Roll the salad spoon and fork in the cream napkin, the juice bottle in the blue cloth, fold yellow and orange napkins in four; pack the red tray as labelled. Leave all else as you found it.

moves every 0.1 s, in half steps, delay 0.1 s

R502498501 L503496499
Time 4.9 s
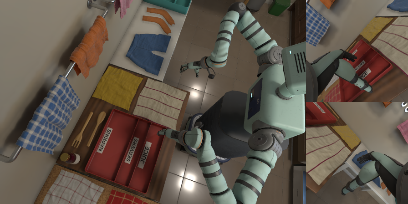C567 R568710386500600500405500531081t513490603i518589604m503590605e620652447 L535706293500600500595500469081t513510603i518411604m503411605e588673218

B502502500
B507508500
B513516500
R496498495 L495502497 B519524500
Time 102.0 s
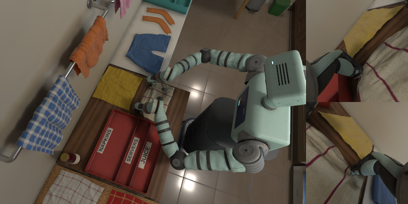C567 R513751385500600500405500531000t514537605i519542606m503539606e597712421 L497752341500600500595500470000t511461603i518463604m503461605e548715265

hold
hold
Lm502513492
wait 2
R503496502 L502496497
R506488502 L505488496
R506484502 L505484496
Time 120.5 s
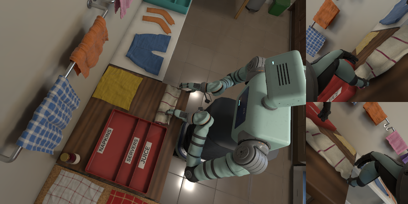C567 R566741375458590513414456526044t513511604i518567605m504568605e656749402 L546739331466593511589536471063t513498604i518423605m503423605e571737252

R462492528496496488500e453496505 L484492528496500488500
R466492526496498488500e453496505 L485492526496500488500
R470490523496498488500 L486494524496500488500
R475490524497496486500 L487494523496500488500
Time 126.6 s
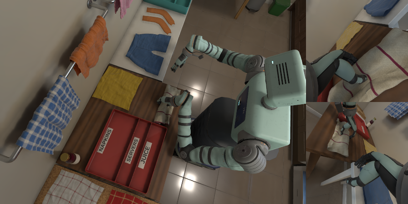C567 R556733408500600500420500440044t513511604i518567605m504568605e635726434 L536751353499600500595501470036t513486604i518437605m503437605e565734276

Lt500496500i500505500m500505500
Lt500496500i500505500m500505500
Lt500496500i500506500m500505500
Lt500495500i500506500m500505500
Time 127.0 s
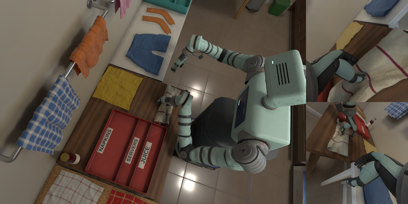C567 R556733408500600500420500440044t513511604i518567605m504568605e635726434 L536751353499600500595501470027t513482605i518443606m503443605e565734276

Lt500495500i500506500m500505500
Lt500495500i500506500m500505500
Lt500495500i500506500m500506500
Lt500495500i500506500m500506500
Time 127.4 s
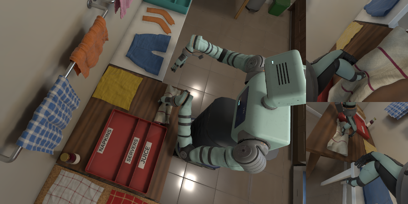C567 R556733408500600500420500440044t513511604i518567605m504568605e635726434 L536751353499600500595501470016t513478605i518450606m503449606e565734276

Lt500494500i500507500m500506500
Lt500492499i500508499m500506499
Lt500497499i500509498m500507499
Lt500493498i499506498m500503498
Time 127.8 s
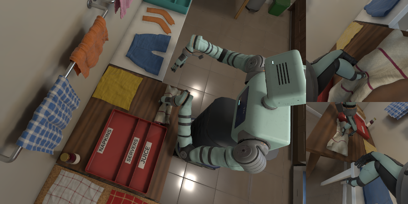C567 R556733408499600500420500440044t513511604i518567605m504568605e635726434 L536751353499600500595501470013t513478606i519453607m503452607e565734276

Lt501485497i498510497m500505498
Lt502477494i498513495m501506497
Lt503472491i498516493m501508496
hold
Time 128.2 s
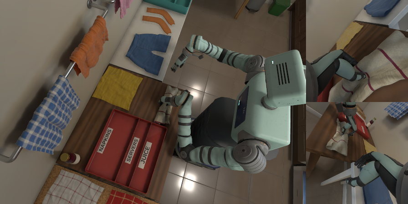C567 R556733408499600500420500440044t513511604i518567605m504568605e635726434 L536751353499600500595501470012t512479606i519455606m503454606e565733276

hold
hold
hold
hold
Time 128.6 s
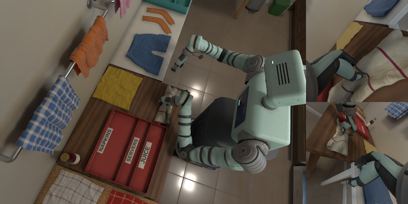C567 R556733408500600500420500440044t513511604i518567605m504568605e635726434 L536751353499600500595501470010t512478605i519456606m504455606e565734276

hold
hold
hold
hold
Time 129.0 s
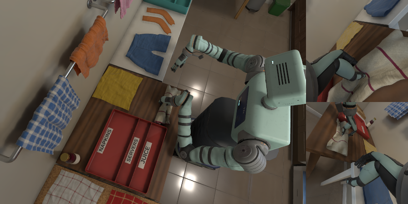C567 R556733408500600500420500440044t513511604i518567605m504568605e635726434 L536751353499600500595501470010t512478605i519456606m504455606e565734276

L502500497
L502502497
hold
L501502498
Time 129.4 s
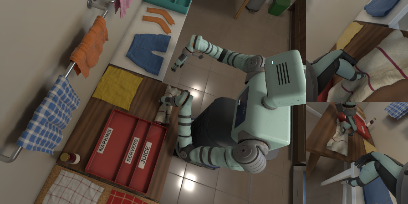C567 R556733408500600500420500440044t513511604i518567605m504568605e635726434 L536751353499600500595501470010t512478605i519456606m504454606e565734276

hold
L502504497
hold
hold
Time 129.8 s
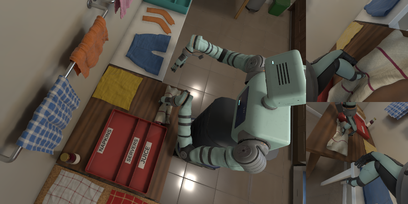C567 R556733408499600500420500440044t513511604i518567605m504568605e635726434 L536751353499600500595501470010t513477605i519455606m504454606e565734276

hold
hold
hold
hold
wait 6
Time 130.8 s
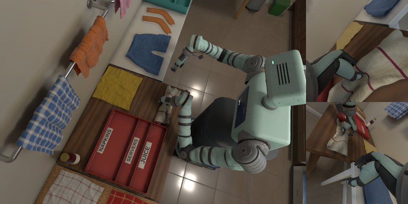C567 R556733408499600500420500440044t513511604i518567605m504568605e635726434 L536751353499600500595501470010t513477605i519455606m504454606e565734276

hold
L501500498
L501494498
L501490498
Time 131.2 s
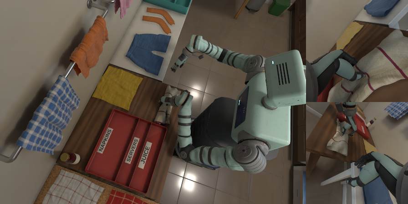C567 R556733408499600500420500440044t513511604i518567605m504568605e635726434 L536751353499600500595501470010t513477605i519455606m504454606e565734276

L501488498
L502486497
L502484497e493494503
L501484498e492492504
